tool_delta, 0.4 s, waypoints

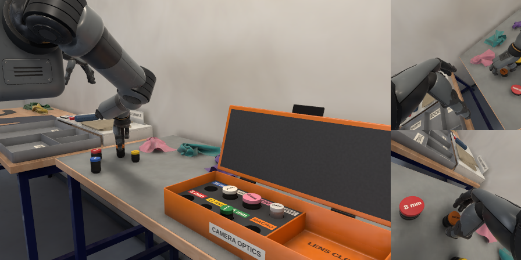R -323 345 1287, 1 100 0, -22 0 98, 55, tips 17 11 124, 27 83 125, 6 82 125, -13 40 66. L -503 79 1366, 0 100 1, -74 1 -68, 96, tips 17 13 122, 29 -106 123, 6 -107 125, -18 -107 121. Camera 397, 0 21 98, 100 0 0

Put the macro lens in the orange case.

R500500507500500500501t500500500i500500500m500500500r500500500 L500500500
